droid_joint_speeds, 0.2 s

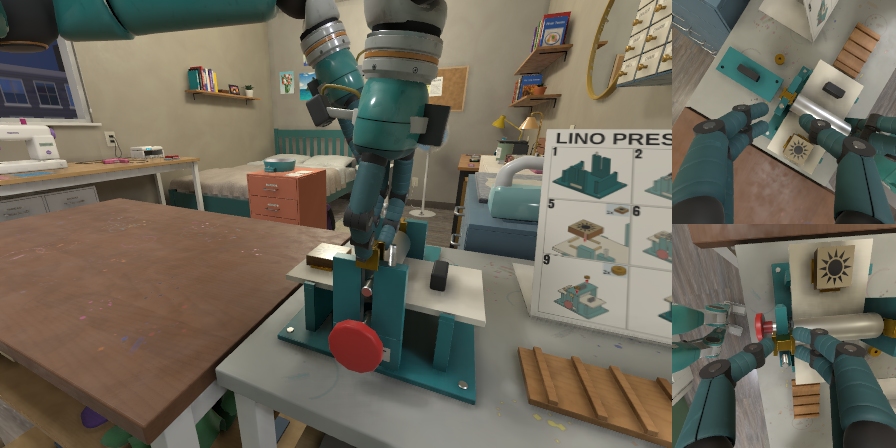R joints 100 -4 -61 61 -101 90 -118, 389 238 159, -1 14 -99, 94 35 4, 19, tips 0 -18 144, 12 17 146, -12 18 146. L joints 59 85 -37 104 -84 73 -96, 507 331 220, 33 -27 -90, -64 -77 0, 33, tips 0 25 145, 12 -25 147, -12 -25 147. Torso joints 473. Base. Head 46 19. Camera 173 67 268, 66 68 -32, 72 -70 0

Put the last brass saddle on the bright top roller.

[-0.07, -0.03, -0.07, -0.01, -0.04, -0.08, 0.00, 0.97, 0.000, 0.000, 0.000, 0.000, 0.000, 0.000, 0.000, 0.000, 0.000, 0.00, 0.01, 0.00, 0.00, 0.00, 0.00, 0.00, 0.74, 0.000, 0.000, 0.000, 0.000, 0.000, 0.000, 0.000, 0.000, 0.000, 0.000, 0.000, 0.000, 0.00, 0.00, 0.00]
